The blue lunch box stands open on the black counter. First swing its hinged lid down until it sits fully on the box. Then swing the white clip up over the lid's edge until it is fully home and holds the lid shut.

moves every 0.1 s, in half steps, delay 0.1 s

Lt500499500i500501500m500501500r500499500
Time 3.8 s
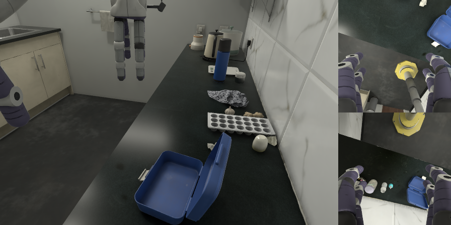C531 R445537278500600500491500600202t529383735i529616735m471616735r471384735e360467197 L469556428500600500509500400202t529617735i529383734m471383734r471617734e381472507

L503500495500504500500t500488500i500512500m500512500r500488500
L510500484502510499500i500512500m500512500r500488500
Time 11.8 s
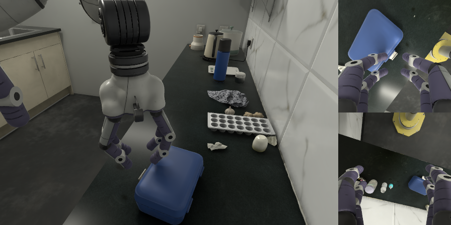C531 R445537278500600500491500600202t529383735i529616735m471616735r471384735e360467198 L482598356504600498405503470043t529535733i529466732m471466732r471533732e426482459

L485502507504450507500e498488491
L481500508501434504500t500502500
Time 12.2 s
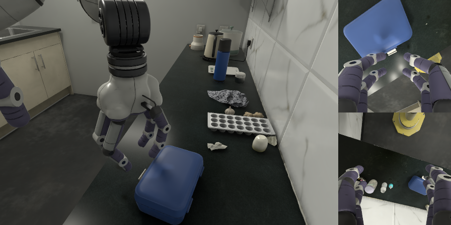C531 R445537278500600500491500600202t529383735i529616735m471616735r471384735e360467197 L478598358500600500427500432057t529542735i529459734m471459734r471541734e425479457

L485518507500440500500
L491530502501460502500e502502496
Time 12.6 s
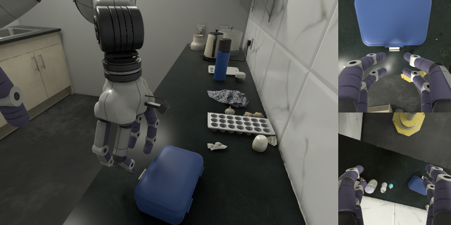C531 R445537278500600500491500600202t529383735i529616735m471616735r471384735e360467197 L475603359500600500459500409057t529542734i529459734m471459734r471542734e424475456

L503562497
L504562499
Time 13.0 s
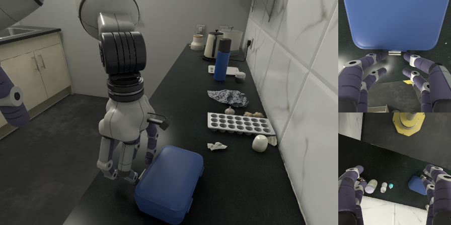C531 R445537278500600500491500600202t529383735i529616735m471616735r471384735e360467197 L476614358500600501462500408058t529542734i529458734m471459734r471542734e427480453

L503524497
L503514497
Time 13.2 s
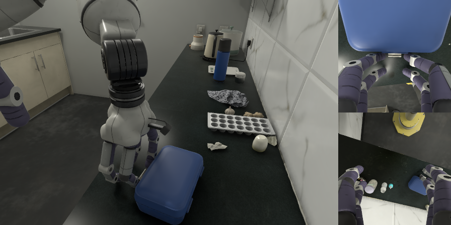C531 R445537278500600500491500600202t529383735i529616735m471616735r471384735e360467197 L477618358500600500462500408058t529542734i529458734m471459734r471542734e428481452

hold
hold
L501504502t500494500i500505500m500505500r500495500
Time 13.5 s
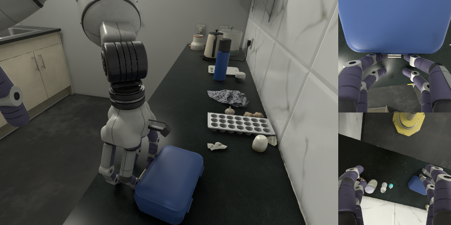C531 R445537278500600500491500600202t529383735i529616735m471616735r471384735e360467197 L477618358500600500462500408058t529542734i529458734m471459734r471541734e428482452

L503502500500502500500t500488500i500511500m500511500r500489500
Lt500488500i500511500m500511500
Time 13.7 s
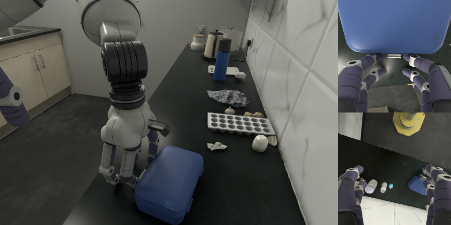C531 R445537278500600500491500600202t529383735i529616735m471616735r471384735e360467197 L477618358500600500462500408053t529538734i529460734m471461734r471540734e428482452

L500502500t500495500i500510500m500509500r500490500
L497498503t500501500i500499500r500496500
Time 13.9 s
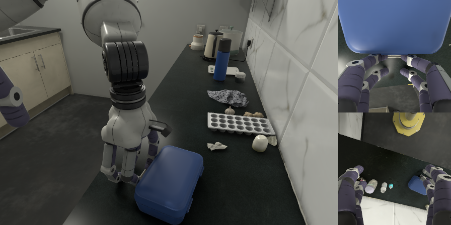C531 R445537278500600500491500600202t529383735i529616735m471616735r471384735e360467197 L477618358500600500461500408041t529532735i529466735m471469734r471532734e429482452

L495494504t500498499i500502499m500501500r500499500
L494488502t500495498i500504498m500501499r500499499
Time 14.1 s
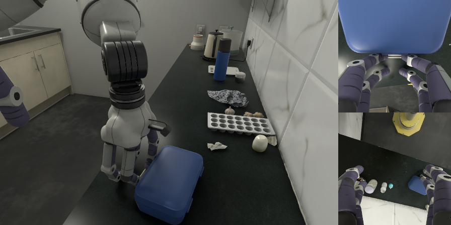C531 R445537278500600500491500600202t529383735i529616735m471616735r471384735e360467197 L477618358500600500461500408042t529533735i529466735m471471734r471529734e428481452

L496484501t500495499m500501499
L498480501
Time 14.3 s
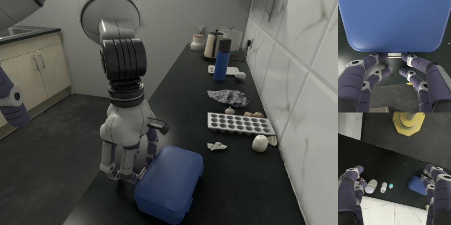C531 R445537278500600500491500600202t529383735i529616735m471616735r471384735e360467197 L476616358500600500461500408041t529532734i529466734m471472734r471528734e428481452

L500478500
L503478497
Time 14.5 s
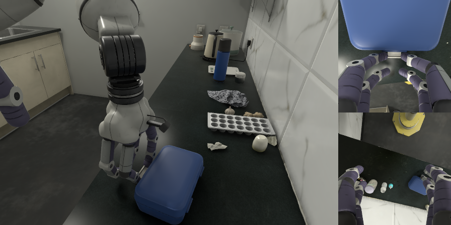C531 R445537278500600500491500600202t529383735i529616735m471616735r471384735e360467197 L476614359500600500461500408040t529532735i529466734m471472733r471528733e427480453

L505480496
L507482496
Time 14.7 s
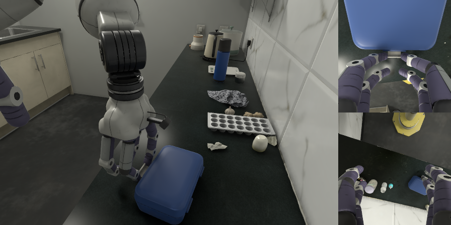C531 R445537278500600500491500600202t529383735i529616735m471616735r471384735e360467197 L476612358500600500461500408040t529531735i529466734m471472733r471528733e427479453

L510484497e501502502
L506490498
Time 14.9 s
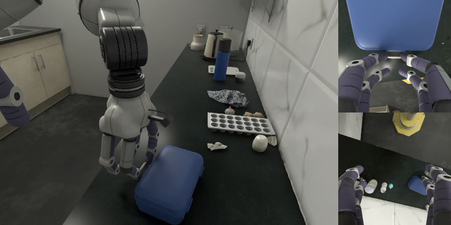C531 R445537278500600500491500600202t529383735i529616735m471616735r471384735e360467197 L477610358500600500461500408040t529531735i529466734m471472733r471528733e426478453

hold
hold
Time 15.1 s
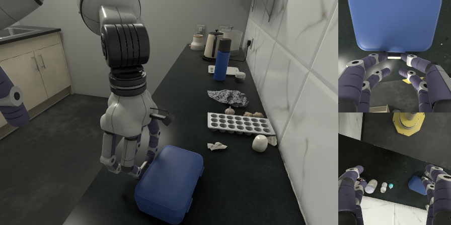C531 R445537278500600500491500600202t529383735i529616735m471616735r471384735e360467197 L478610358500600500461500408040t529531735i529466734m471472733r471528733e427479453

hold
L500502503497500497500t500497499i500504499
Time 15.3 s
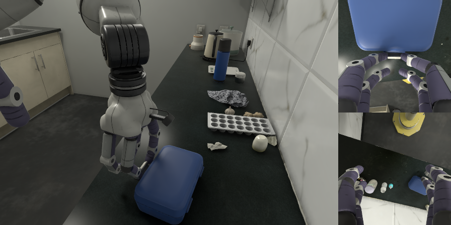C531 R445537278500600500491500600202t529383735i529616735m471616735r471384735e360467197 L478610358500600500461500408040t529531735i529466734m471472733r471528733e427479453

L498502504496500493500t500499500i500501500
L495504504495500488500t500501500i500499500m500499500r500501500
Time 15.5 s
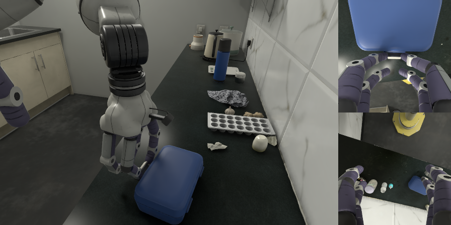C531 R445537278500600500491500600202t529383735i529616735m471616735r471384735e360467197 L478610358501600499461500408040t529532735i529466734m471472733r471528733e427479454

L493506504494500487500t500503500i500497500m500496500r500504500
L479510509492500484500t500505500i500495500m500494500r500506500
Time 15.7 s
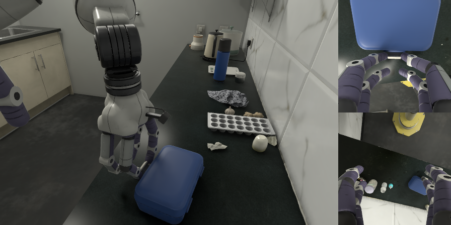C531 R445537278500600500491500600202t529383735i529616735m471616735r471384735e360467197 L477610358506600498461500408043t529533735i529464735m471472733r471528733e425478456

L467516517491500479500t500509500i500491500m500490501r500510501
L461522525489500478500t500506500i500495500m500491501r500509501
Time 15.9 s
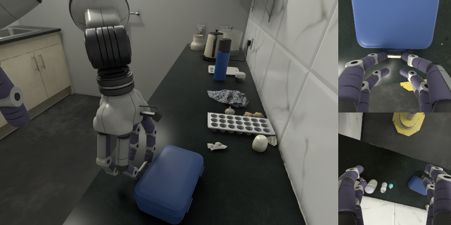C531 R445537278500600500491500600202t529383735i529616735m471616735r471384735e360467197 L476611359510599496461500408047t529535735i529463734m471469733r471531733e423477459

L465522529491500479500i500499500
L483516535493500485500
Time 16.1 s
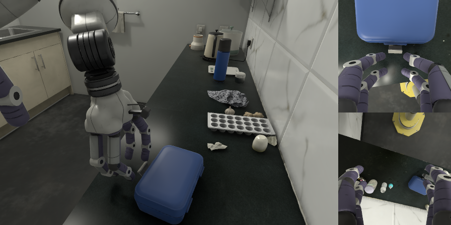C531 R445537278500600500491500600202t529383735i529616735m471616735r471384735e360467197 L472614361521597492461500408058t529541735i529457735m471462734r471538734e420475464

L501510541495502491500m500498500r500502500
L518504537
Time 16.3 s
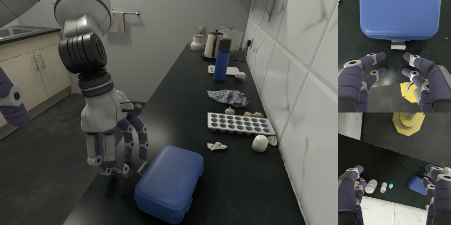C531 R445537278500600500491500600202t529383735i529616735m471616735r471384735e360467197 L471615365526596489461500408057t529541735i529459735m471461734r471540734e417475469

L524504529499500498500
L526498512498498494500
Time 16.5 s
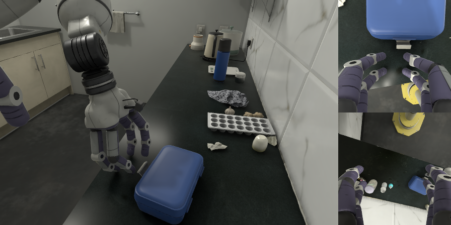C531 R445537278500600500491500600202t529383735i529616735m471616735r471384735e360467197 L473616369527596488460500408056t529541735i529459735m471460734r471541734e415477474

L520496499494500487500
L516492494493500480500m500498501
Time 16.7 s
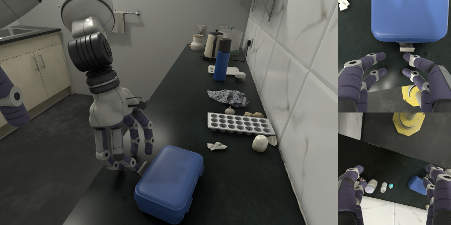C531 R445537278500600500491500600202t529383735i529616735m471616735r471384735e360467197 L476615370530595487461500408056t529541735i529459735m471460734r471541734e414477476

L513490494492500478500
L515486493493500482500m500500501
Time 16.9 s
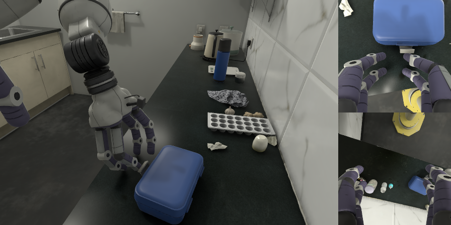C531 R445537278500600500491500600202t529383735i529616735m471616735r471384735e360467197 L478614369536592485461500408056t529541735i529459735m471459734r471541734e414478478

L515488493495500488500
L510492494498500494500m500501500
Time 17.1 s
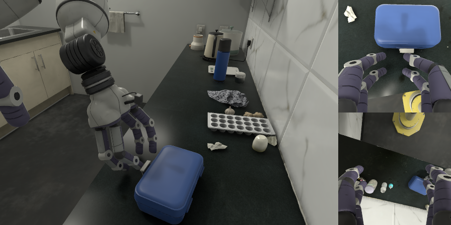C531 R445537278500600500491500600202t529383735i529616735m471616735r471384735e360467197 L479613368542589482461500408056t529541735i529459735m471459735r471541734e413478480

hold
L500500500499500498500
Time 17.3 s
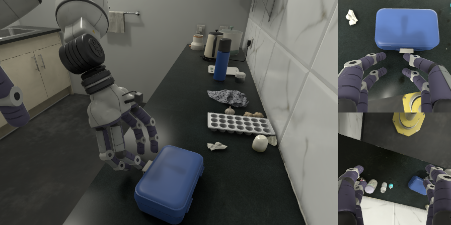C531 R445537278500600500491500600202t529383735i529616735m471616735r471384735e360467197 L480612368543589482461500408056t529541735i529459735m471459735r471541734e413479480

hold
L500500500
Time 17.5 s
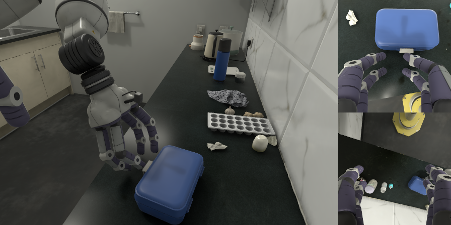C531 R445537278500600500491500600202t529383735i529616735m471616735r471384735e360467197 L480612368543588482461500408056t529541735i529459735m471459735r471541734e413479480

L500498500t500506499i500495500m500494499r500506500
L491490505501500504500t500520499i500483500m500482499r500517500
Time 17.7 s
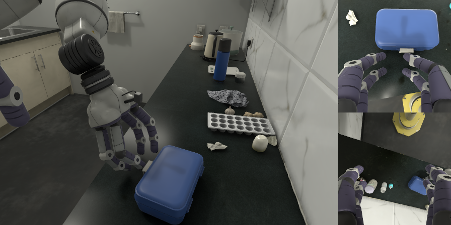C531 R445537278500600500491500600202t529383735i529616735m471616735r471384735e360467197 L480612368543588481461500408056t529541735i529459735m471459735r471541734e413479480

L480478514504500507500t500532499i500472500m500471500r500528500
L472456526505500512500t500537499i500465500m500465500r500535500e471480524
